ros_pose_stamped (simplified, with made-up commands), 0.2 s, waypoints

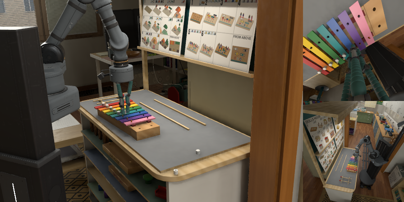R 358 -145 97, 0 -1 -100, -42 -91 1, 13. Base. Camera -839 -883 586, 85 43 -31, 44 -90 -4
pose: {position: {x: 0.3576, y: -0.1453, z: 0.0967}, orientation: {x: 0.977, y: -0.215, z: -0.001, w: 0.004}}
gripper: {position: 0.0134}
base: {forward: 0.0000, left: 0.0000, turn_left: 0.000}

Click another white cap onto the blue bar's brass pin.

pose: {position: {x: 0.3598, y: -0.1345, z: 0.0967}, orientation: {x: 0.977, y: -0.215, z: -0.001, w: 0.000}}
gripper: {position: 0.0076}
base: {forward: 0.0002, left: 0.0000, turn_left: 0.000}
